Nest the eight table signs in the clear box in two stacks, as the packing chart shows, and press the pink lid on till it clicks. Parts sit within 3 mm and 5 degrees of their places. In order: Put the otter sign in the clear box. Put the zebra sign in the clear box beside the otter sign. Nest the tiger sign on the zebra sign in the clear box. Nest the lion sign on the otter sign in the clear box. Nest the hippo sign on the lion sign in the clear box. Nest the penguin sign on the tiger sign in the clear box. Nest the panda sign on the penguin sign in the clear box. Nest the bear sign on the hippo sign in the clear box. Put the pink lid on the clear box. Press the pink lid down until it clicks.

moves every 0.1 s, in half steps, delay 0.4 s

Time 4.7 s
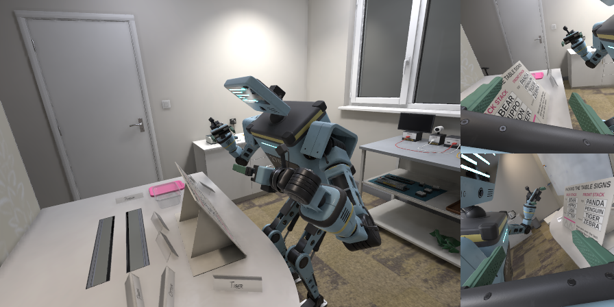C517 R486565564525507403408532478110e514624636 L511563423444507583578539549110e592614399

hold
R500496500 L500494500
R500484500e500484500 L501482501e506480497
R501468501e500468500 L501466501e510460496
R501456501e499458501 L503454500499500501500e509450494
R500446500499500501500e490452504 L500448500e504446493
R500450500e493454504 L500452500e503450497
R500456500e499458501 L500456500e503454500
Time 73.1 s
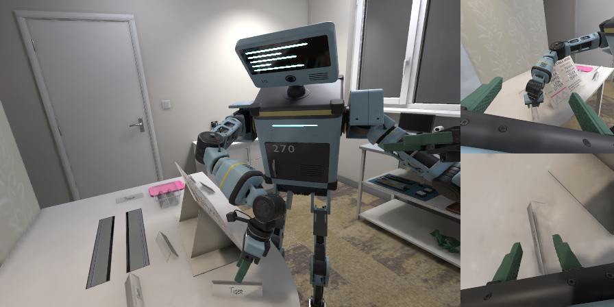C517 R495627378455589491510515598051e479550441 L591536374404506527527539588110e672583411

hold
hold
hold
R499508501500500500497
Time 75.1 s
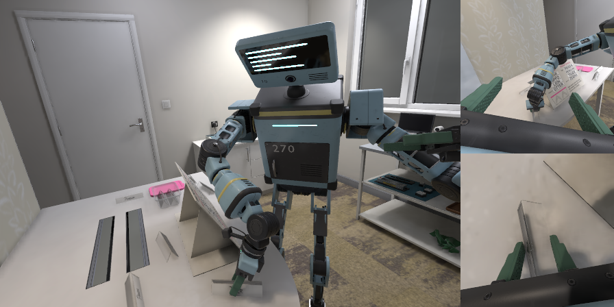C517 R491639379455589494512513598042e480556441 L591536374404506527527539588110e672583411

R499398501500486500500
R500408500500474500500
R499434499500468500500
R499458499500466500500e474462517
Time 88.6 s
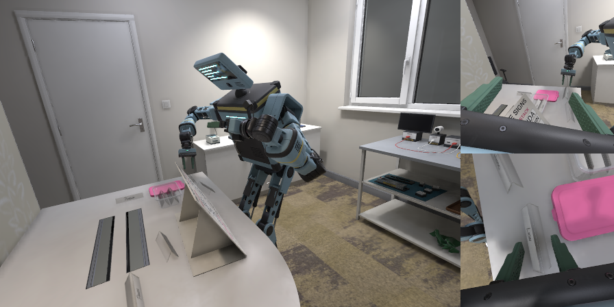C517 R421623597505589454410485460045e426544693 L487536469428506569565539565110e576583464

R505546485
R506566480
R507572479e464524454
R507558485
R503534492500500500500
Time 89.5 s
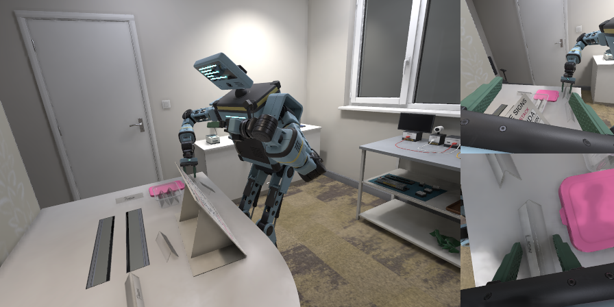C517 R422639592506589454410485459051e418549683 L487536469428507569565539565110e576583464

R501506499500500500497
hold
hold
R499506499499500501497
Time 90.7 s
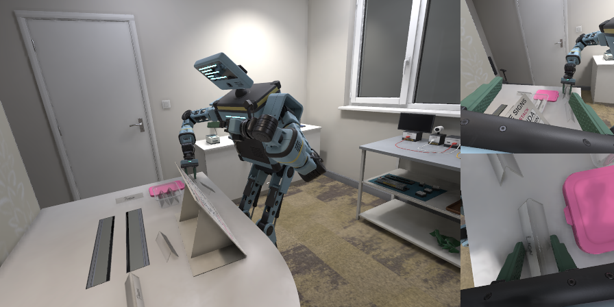C517 R423640592507589455410487459043e418550682 L487536469428506569565539565110e576583464

R494492497
R494470497
R497440494
R497414491
R489410474
R481424449
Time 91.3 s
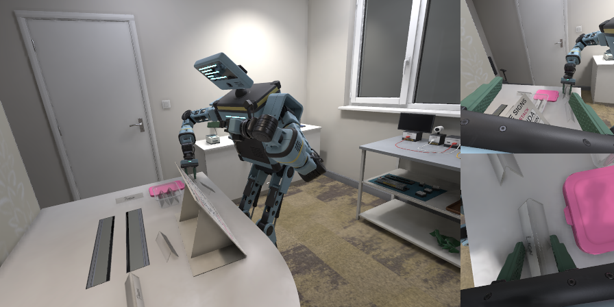C517 R423640592507589456410487459042e418550682 L487536469428506569565539565110e576583464

R474448425
R469476410e446500418
R468496403
R465504400
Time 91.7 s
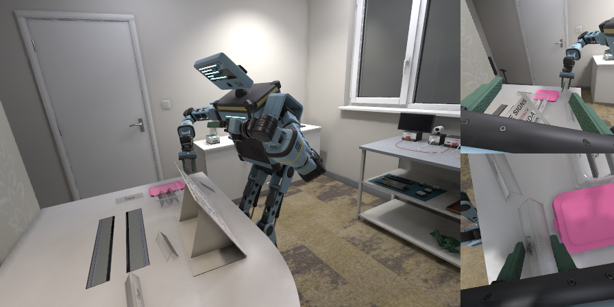C517 R422626590506589455410486460042e420546685 L487535469428506569565539565110e576583464

R463508402
R465508403
R466508402499500501500e478506405
R468508403e483504405
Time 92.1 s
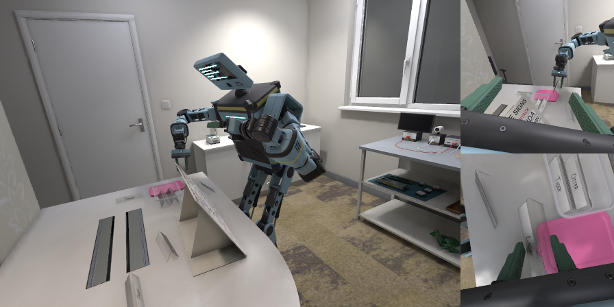C517 R415617570506589455410486459042e409546669 L487536469428506569565539565110e576583464

R465508403499498501500e490506404
R465508403e497514405
R469506413e503514417
R477508433
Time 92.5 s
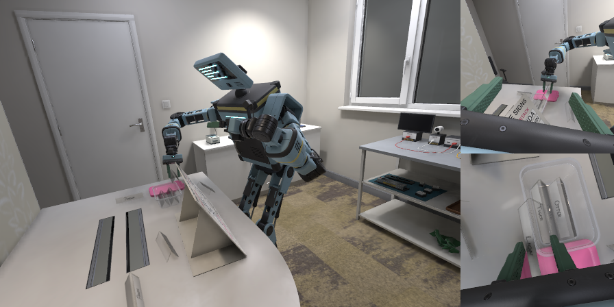C517 R407618548506589455410486459042e403549647 L487536469428507569565539565110e576583464

R484504460
R493502484
hold
hold
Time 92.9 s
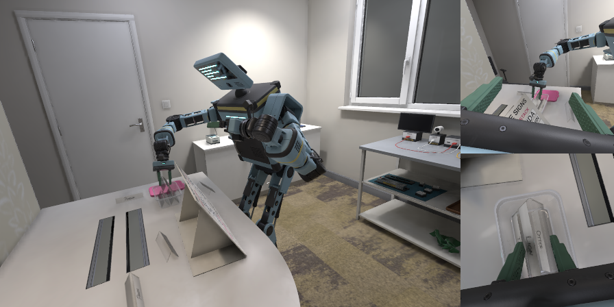C517 R400620528507589455410486458042e402551627 L487536469428507569565539565110e576583464

hold
R496524507
R493548513501500499500
R493558513
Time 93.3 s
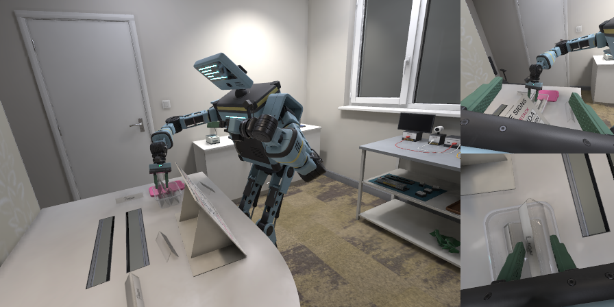C517 R398620522506589455410485458042e402552621 L487536469428506569565539565110e576583464

R496556507501500499500
R499544504
R501528501
R500512500
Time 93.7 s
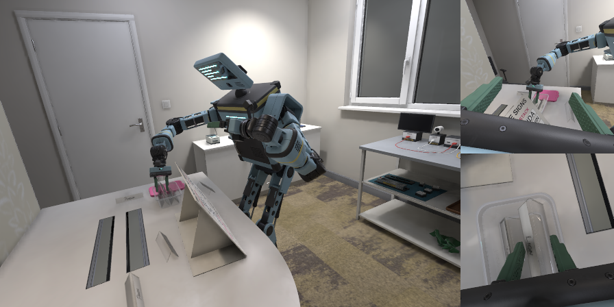C517 R397627524507589455410486458042e403555622 L487536469428506569565539565110e576583464

R500504500
hold
hold
R500502500500500500503
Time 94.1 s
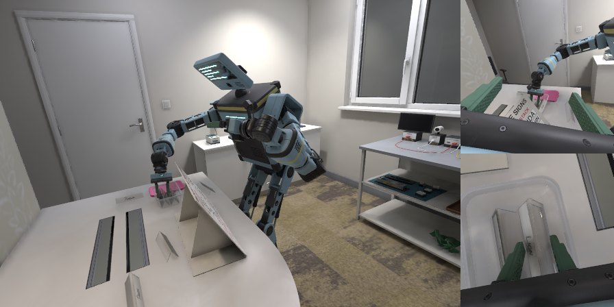C517 R397635525507589456410487458042e404560621 L487536469428506569565539565110e576583464

hold
R500492500
R500474500
R497446500
R497418500e490452513
R513408507
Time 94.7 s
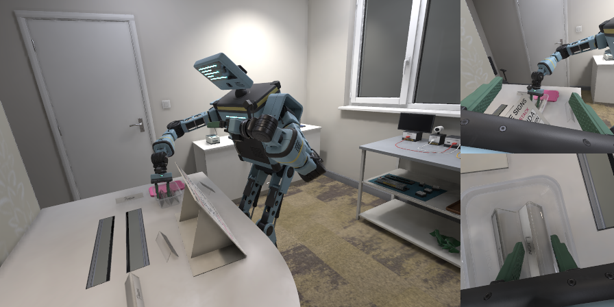C517 R397635524507589456410487458044e404560620 L487536469428506569565539565110e576583464

R532412519500496500500
R557444533500494500500
R578484547500492500500
R591514554500490500500
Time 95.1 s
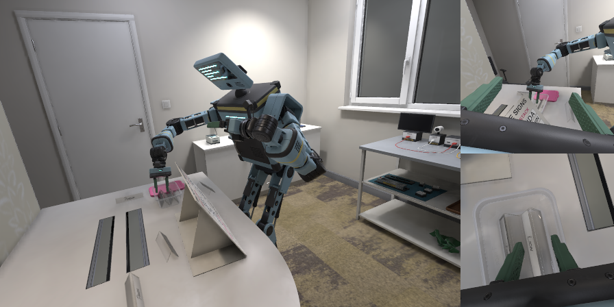C517 R397624525507589456410486458045e402554623 L487536469428506569565539565110e576583464

R595524555500488500500e501504541
R595526555500488500500e501504535
R592524555499490499500
R592524555499490499500
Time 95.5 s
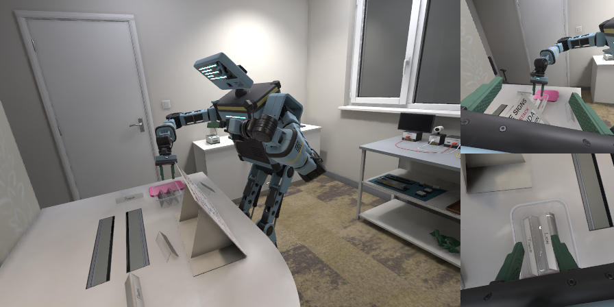C517 R409612531508589456412486455045e401547631 L487536469428506569565539565110e576583464

R592524555500490500500
R584522549500490500500
R567518538500492500500e503516509
R542512523
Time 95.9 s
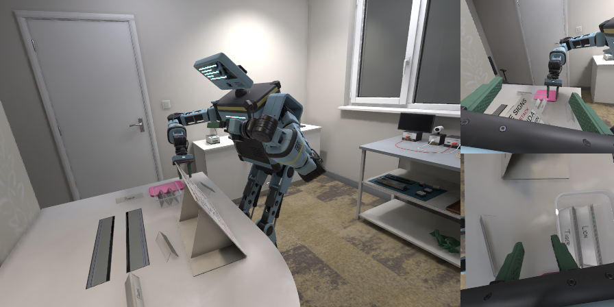C517 R429617544512589456416485448045e401549639 L487536469428506569565539565110e576583464

R518504510501498499500
hold
hold
hold
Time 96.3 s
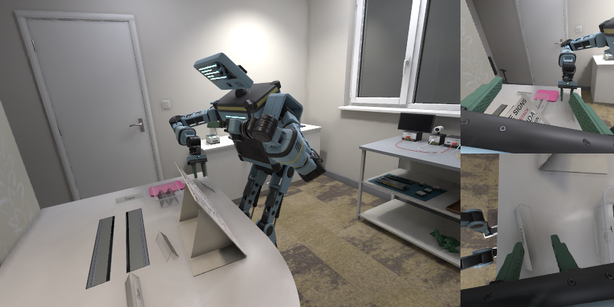C517 R447622554514589456420485442045e403554643 L487536469428506569565539565110e576583464

R503524492500498500506
R507548485
R512568480
R513576479e509546469
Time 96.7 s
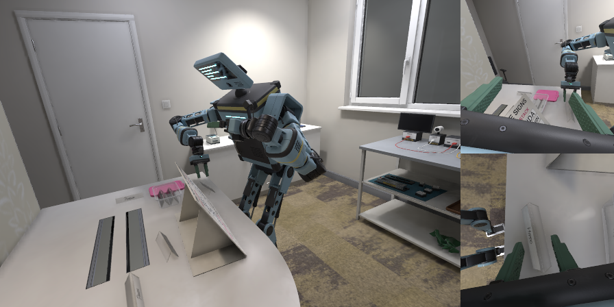C517 R450623556515589457420485442045e403555643 L487536469428506569565539565110e576583464

R512560486e509536475
R507536493e506522489
R501518499
hold
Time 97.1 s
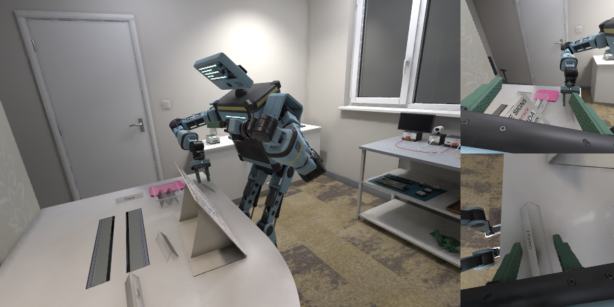C517 R451632553516589457421486441051e404561639 L487536469428506569565539565110e576583464

hold
hold
R500510500499500501497
hold
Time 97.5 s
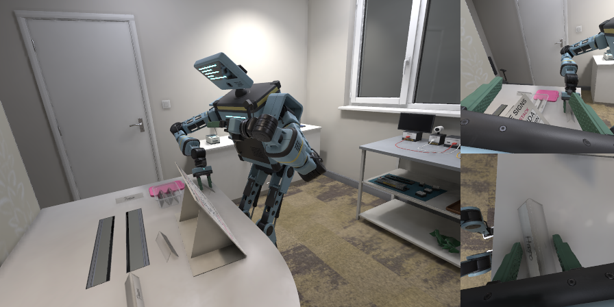C517 R453640551516589457421486441051e405566635 L487535469428507569565539565110e576583464

R499510499500500503497
hold
R497510497499502504497
hold
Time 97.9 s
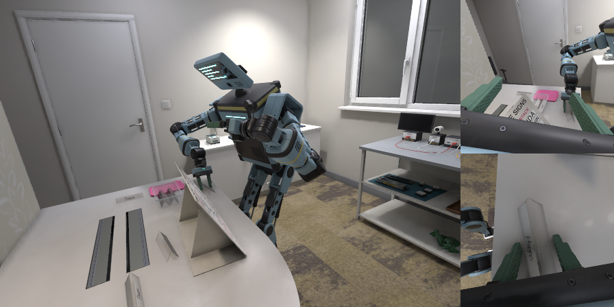C517 R453640551517589457421487441048e405565635 L487536469428506569565539565110e576583464

R494510494497500503497
hold
hold
hold
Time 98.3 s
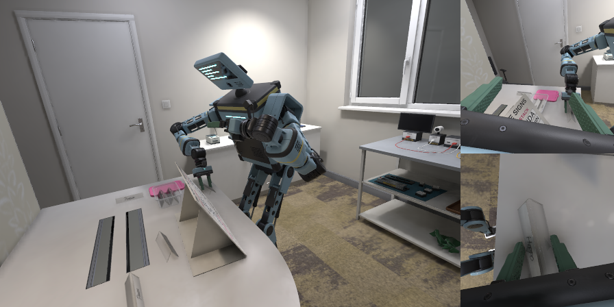C517 R454640551517589458421487440043e405566635 L487536469428506569565539565110e576583464

R493506496
R493488496
R493462496
R493428496499502501500
R486410494e486444503
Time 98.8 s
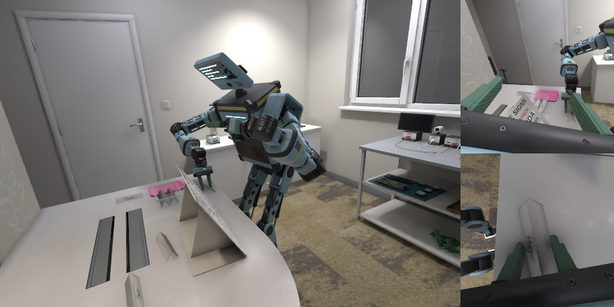C517 R454640551517589457421487440042e405566635 L488536469428506569565539565110e576583464

R466416482501504501500e486438500
R444432471500506500500e492448500
R424460459500508500500e494464497
R413488453500508500500e497482489
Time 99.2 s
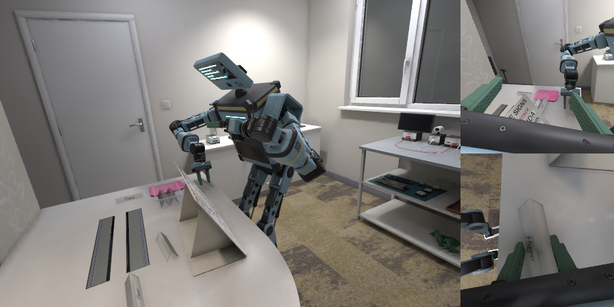C517 R452629550516589457420485441042e404562636 L487536469428506569565539565110e576583464

R410500450500510500500e499492482
R409506452500510500500e499498479
R409508452500510500500e499498476
R409508452500510500500
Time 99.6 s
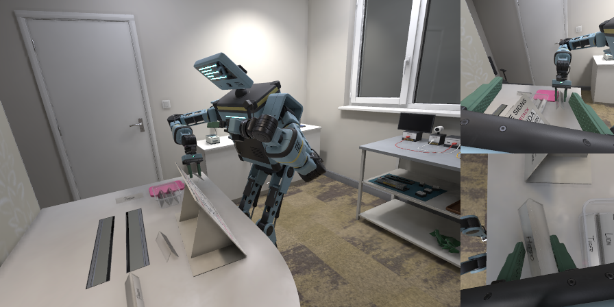C517 R438617543513589456418485445042e402551636 L487536469428506569565539565110e576583464

R409508452499510501500
R413510456499510501500
R428506463500508500500
R450504474500506500500
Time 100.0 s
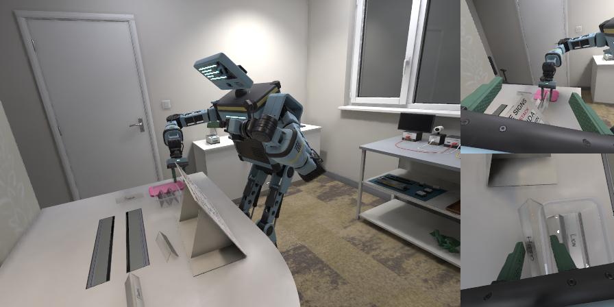C517 R418618532510589455414486452042e401550631 L487536469428506569565539565110e576583464

R473502487
hold
R500500500
hold
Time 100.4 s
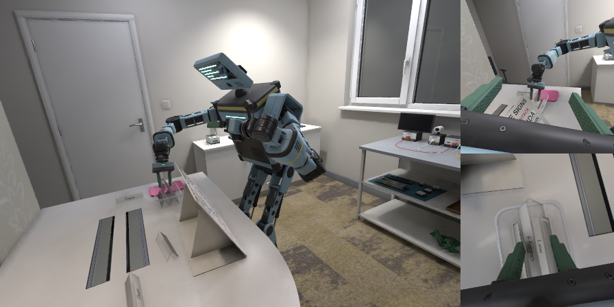C517 R401620524508589455411486457042e402552624 L487536469428507569565539565110e576583464

hold
hold
hold
hold
R500500497
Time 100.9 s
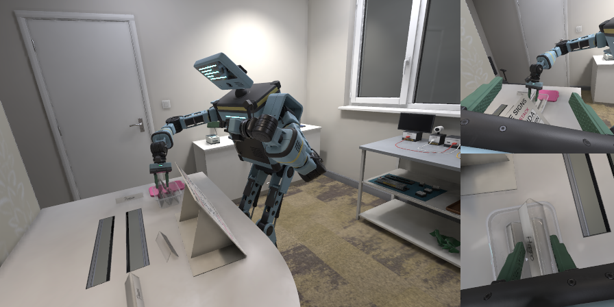C517 R399620523507589454410485458042e402552622 L487536469428506569565539565110e576583464

hold
R500500500
hold
R499508504
R496522507
R491540508501502499500
R490554510
